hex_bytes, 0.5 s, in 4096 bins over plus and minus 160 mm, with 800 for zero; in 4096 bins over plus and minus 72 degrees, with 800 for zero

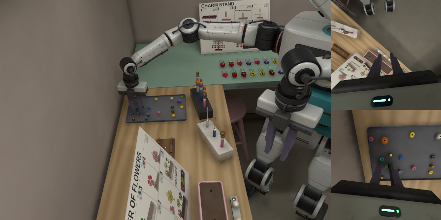R -210 846 971, 0 100 0, 98 0 -20, 26. L 241 566 454, 0 100 0, 75 0 -66, 30. Base. Camera 864, -6 66 75, 100 9 0

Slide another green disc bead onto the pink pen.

7F980877B800800800FF6800800800800800800C36800800800
